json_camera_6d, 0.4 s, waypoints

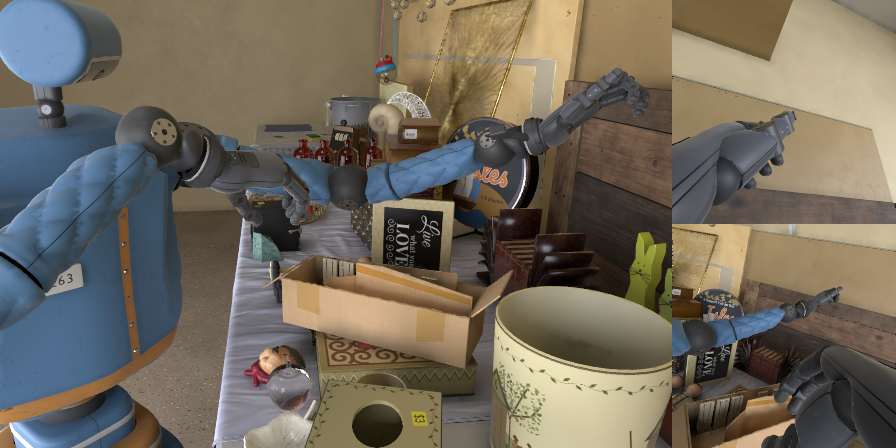R -93 -19 783, 16 66 73, 92 -37 14, 33, tips 17 22 124, 26 72 125, 6 71 125, -15 72 121. L 450 -153 822, 64 40 -66, -50 87 5, 0, tips 67 -95 79, 27 -81 105, 6 -85 111, -16 -79 106. Camera 533, 0 -95 -31
{"right": {"position": [-0.093, -0.019, 0.783], "rotation": [-0.364, -0.650, 0.667, 0.918, -0.370, 0.140], "gripper": 0.033, "thumb": [0.017, 0.022, 0.124], "index": [0.026, 0.072, 0.125], "middle": [0.006, 0.071, 0.125], "ring": [-0.015, 0.072, 0.121]}, "left": {"position": [0.450, -0.153, 0.822], "rotation": [-0.587, -0.297, -0.753, -0.498, 0.866, 0.048], "gripper": 0.000, "thumb": [0.067, -0.095, 0.079], "index": [0.027, -0.081, 0.105], "middle": [0.006, -0.085, 0.111], "ring": [-0.016, -0.079, 0.106]}}

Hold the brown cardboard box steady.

{"right": {"position": [-0.082, -0.006, 0.838], "rotation": [-0.522, -0.418, 0.743, 0.829, -0.453, 0.327], "gripper": 0.033, "thumb": [0.017, 0.022, 0.124], "index": [0.026, 0.072, 0.124], "middle": [0.006, 0.071, 0.124], "ring": [-0.015, 0.072, 0.121]}, "left": {"position": [0.378, -0.091, 0.838], "rotation": [-0.610, -0.200, -0.766, -0.686, 0.618, 0.385], "gripper": 0.000, "thumb": [0.067, -0.096, 0.079], "index": [0.028, -0.082, 0.105], "middle": [0.006, -0.085, 0.111], "ring": [-0.016, -0.079, 0.106]}}
